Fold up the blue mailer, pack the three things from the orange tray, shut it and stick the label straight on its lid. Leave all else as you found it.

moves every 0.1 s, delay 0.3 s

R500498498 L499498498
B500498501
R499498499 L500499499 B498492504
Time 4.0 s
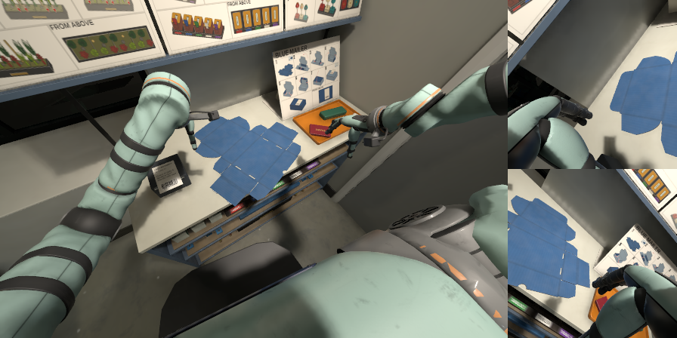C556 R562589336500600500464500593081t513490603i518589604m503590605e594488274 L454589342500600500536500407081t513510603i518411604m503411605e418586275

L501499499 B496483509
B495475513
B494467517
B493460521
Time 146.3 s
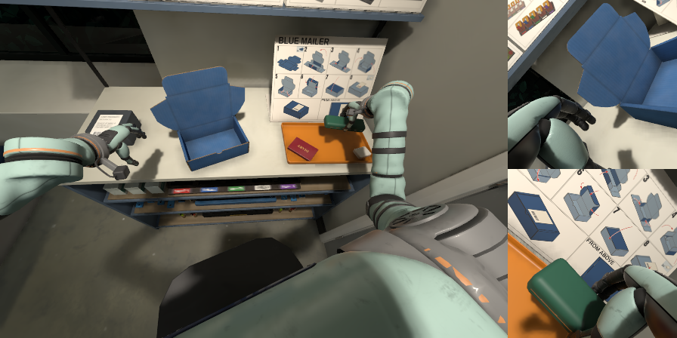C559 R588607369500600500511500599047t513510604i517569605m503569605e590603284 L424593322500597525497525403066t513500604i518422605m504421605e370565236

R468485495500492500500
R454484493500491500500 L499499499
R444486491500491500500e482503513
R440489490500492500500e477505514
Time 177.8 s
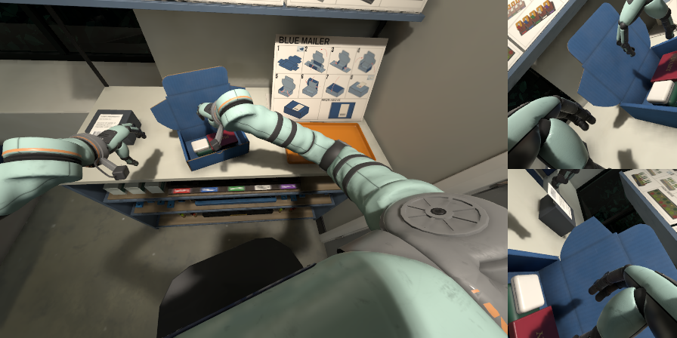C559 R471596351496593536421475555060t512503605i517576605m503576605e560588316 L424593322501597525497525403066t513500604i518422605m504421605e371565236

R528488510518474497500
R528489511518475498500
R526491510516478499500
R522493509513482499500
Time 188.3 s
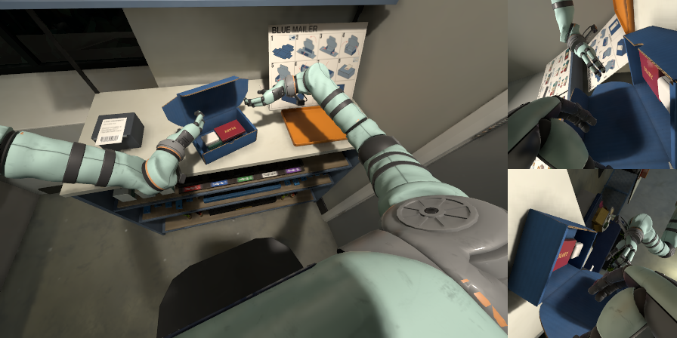C560 R502595383430542557437500422060t512503605i517576605m503576605e581581313 L452594346470537588417536457061t513497605i518424606m504424605e398532276

L491499497495506509500e493493492
R500498498 L497499498498502503500
L500499499
hold
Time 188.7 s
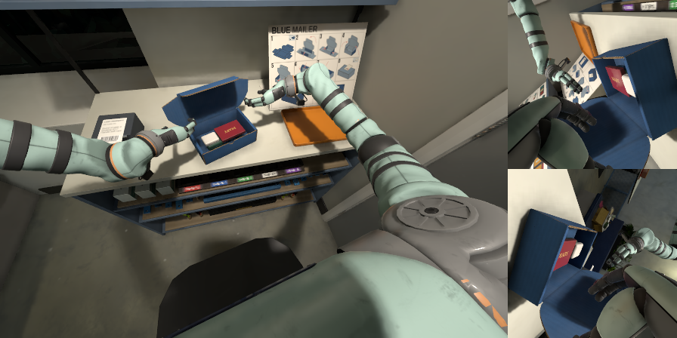C559 R503595383430542557437500422060t512503605i517576605m503576605e581581313 L445595345476542588404503472061t513497605i518424606m504424605e395519270

hold
hold
R499498498
R498498498
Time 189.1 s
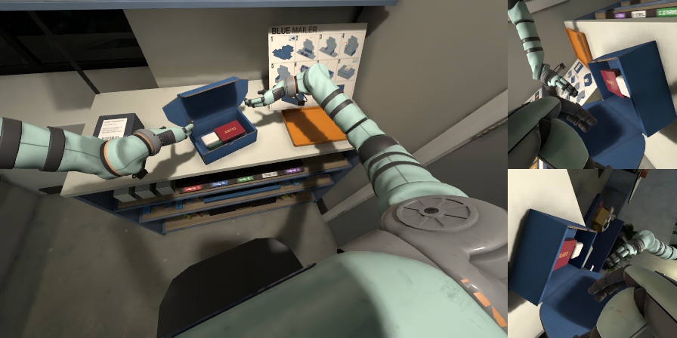C559 R503595383430542557437500422060t512503605i517576605m503576605e581581313 L444595345476542587403500474061t513497605i518424606m504424605e394519270

R498498498
hold
hold
R488498510 L493498514
R477497522 L487498529
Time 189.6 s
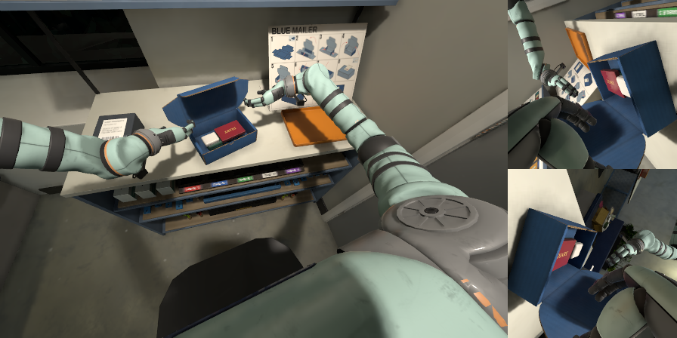C559 R502595383430542557437500422060t512503605i517576605m503576605e581581313 L444595345476543587404500474061t513497605i518424606m504424605e394519270

R475497523 L486498530e503510506
R478498517501500500500 L490498524e505506506
R484497505 L499497515
R490496495501502500500 L507497506501499500500
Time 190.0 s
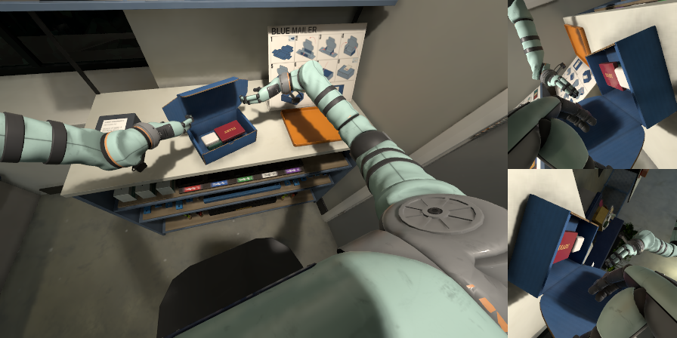C559 R497595388429542557437499422060t512503605i517576605m503576605e573579318 L441595352476542587404500474061t513497605i518424606m504424605e394521271

R496498491500507499500 L510498500501493500500
R499499492500513499500 L508498498500487500500
R500498492500515500500 L507498497500486500500t500496500i500501500m500501500
R500498492500515501500 L506499496500485500500t500490500i500505500m500503500
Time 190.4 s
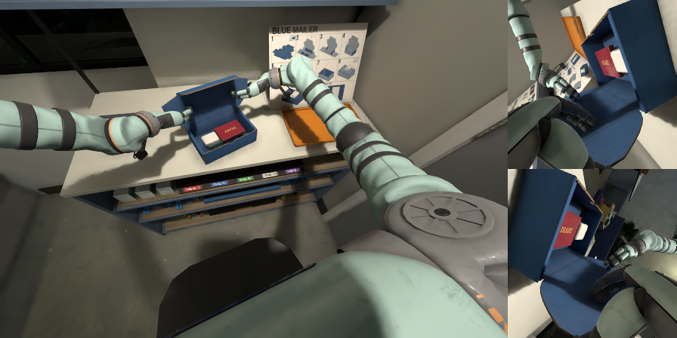C560 R490594391430542557437500423061t512503604i517576605m503576605e567578320 L441595359476542587404500473061t513497605i518424606m504424605e397522273

R498499491500517500500t501504500 L507499496500482500500t500484500i500508500m500505500e528496514
R498499489500519500500 L510499496500480501500t500484500
R498498486501513501500t501506501 L514499495500486501500t500488500i500504500m500504500
R497498483 L516498494t500494500i499500500m500501500
